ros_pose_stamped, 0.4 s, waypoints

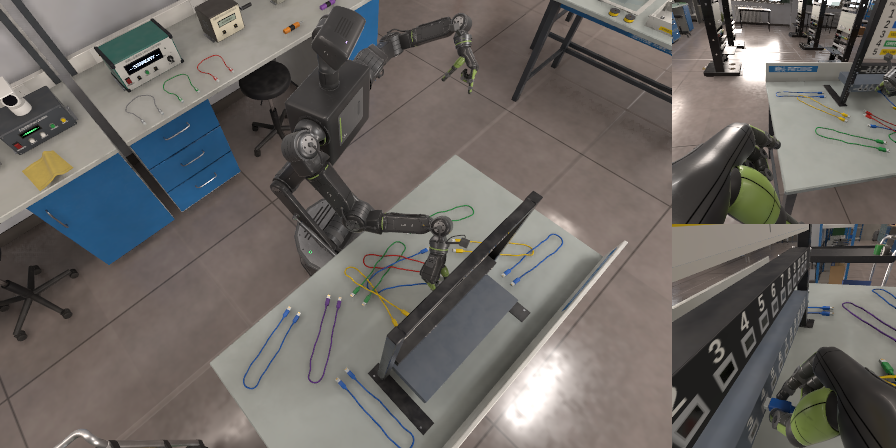R 629 -304 101, 60 -19 -78, -29 -96 1, 1, tips 15 36 124, 16 60 125, 7 45 62, -10 43 56, -22 42 51. L 332 422 287, -11 -63 -77, -99 17 1, 72, tips 15 12 123, 16 -105 124, 6 -44 75, -10 -40 67, -21 -39 60. Base. Camera 604 -819 1322, -30 40 -87, 85 52 -6
right_pose: {position: {x: 0.6292, y: -0.3042, z: 0.1007}, orientation: {x: 0.932, y: -0.136, z: 0.330, w: 0.054}}
right_gripper: {position: 0.0009}
right_thumb: {thumb_x: 0.0155, thumb_y: 0.0362, thumb_z: 0.1235}
right_index: {index_x: 0.0156, index_y: 0.0595, index_z: 0.1252}
right_middle: {middle_x: 0.0070, middle_y: 0.0447, middle_z: 0.0624}
right_ring: {ring_x: -0.0100, ring_y: 0.0431, ring_z: 0.0560}
right_little: {little_x: -0.0221, little_y: 0.0418, little_z: 0.0511}
left_pose: {position: {x: 0.3320, y: 0.4218, z: 0.2874}, orientation: {x: 0.607, y: -0.718, z: 0.217, w: 0.263}}
left_gripper: {position: 0.0718}
left_thumb: {thumb_x: 0.0151, thumb_y: 0.0123, thumb_z: 0.1230}
left_index: {index_x: 0.0156, index_y: -0.1055, index_z: 0.1238}
left_middle: {middle_x: 0.0060, middle_y: -0.0436, middle_z: 0.0746}
left_ring: {ring_x: -0.0102, ring_y: -0.0396, ring_z: 0.0667}
left_little: {little_x: -0.0214, little_y: -0.0388, little_z: 0.0599}
base: {forward: 0.0000, left: 0.0000, turn_left: 0.000}

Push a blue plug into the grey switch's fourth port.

right_pose: {position: {x: 0.6415, y: -0.2984, z: 0.1018}, orientation: {x: 0.932, y: -0.136, z: 0.332, w: 0.053}}
right_gripper: {position: 0.0000}
right_thumb: {thumb_x: 0.0204, thumb_y: 0.0653, thumb_z: 0.1102}
right_index: {index_x: 0.0216, index_y: 0.0286, index_z: 0.1092}
right_middle: {middle_x: 0.0067, middle_y: 0.0448, middle_z: 0.0631}
right_ring: {ring_x: -0.0101, ring_y: 0.0432, ring_z: 0.0557}
right_little: {little_x: -0.0217, little_y: 0.0418, little_z: 0.0518}
left_pose: {position: {x: 0.3306, y: 0.4217, z: 0.2878}, orientation: {x: 0.606, y: -0.720, z: 0.215, w: 0.261}}
left_gripper: {position: 0.0720}
left_thumb: {thumb_x: 0.0150, thumb_y: 0.0120, thumb_z: 0.1231}
left_index: {index_x: 0.0155, index_y: -0.1056, index_z: 0.1240}
left_middle: {middle_x: 0.0059, middle_y: -0.0437, middle_z: 0.0749}
left_ring: {ring_x: -0.0103, ring_y: -0.0397, ring_z: 0.0679}
left_little: {little_x: -0.0207, little_y: -0.0382, little_z: 0.0606}
base: {forward: -0.0001, left: 0.0000, turn_left: -0.001}
